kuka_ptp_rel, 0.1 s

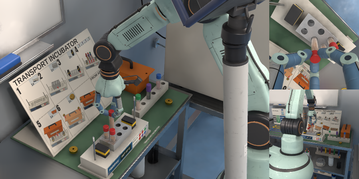R joints -17 16 108 -4 47 -91, 419 134 952, 1 0 -100, -35 94 0, 12, tips 0 -13 145, 14 8 145, -11 7 146. Torso joints 243. Base. Camera -389 910 1884, 54 -59 -60, -74 -67 0

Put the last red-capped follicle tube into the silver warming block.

PTP_REL {A1 0.05, A2 0.87, A3 0.40, A4 -0.09, A5 -1.28, A6 0.08}
GRIP(26.8)
